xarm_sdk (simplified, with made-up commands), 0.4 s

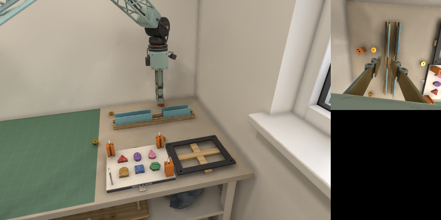R 1004 123 915, -3 -1 -100, -66 -75 2, 39. Base. Camera 263 -578 1404, 65 58 -48, 66 -75 -3
arm.set_servo_cartesian([1003.8, 123.1, 915.0, 178.7, 0.8, -41.7])
arm.set_gripper_position(190)
base.move(0.0, 0.0, 0.0)

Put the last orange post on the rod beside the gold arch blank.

arm.set_servo_cartesian([1077.9, 188.7, 913.0, 180.2, -0.3, -11.8])
base.move(0.1, 0.0, 0.0)
